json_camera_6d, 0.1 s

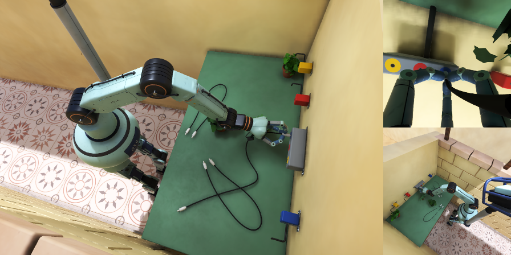R 388 28 948, 96 26 2, 26 -96 13, 8, tips 0 -14 132, 8 4 133, -12 7 132. Base. Camera 1043, -15 -47 -87
{"arm": {"position": [0.388, 0.028, 0.948], "rotation": [-0.052, 0.117, 0.992, 0.259, -0.958, 0.126], "gripper": 0.008, "thumb": [0.000, -0.014, 0.132], "index": [0.008, 0.004, 0.133], "middle": [-0.012, 0.007, 0.132]}, "base": [0.000, 0.000, 0.000]}

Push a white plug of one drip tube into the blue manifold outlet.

{"arm": {"position": [0.396, 0.031, 0.946], "rotation": [-0.053, 0.116, 0.992, 0.258, -0.958, 0.126], "gripper": 0.000, "thumb": [0.000, 0.002, 0.120], "index": [-0.014, -0.008, 0.110], "middle": [0.011, -0.006, 0.112]}, "base": [0.000, 0.000, 0.000]}
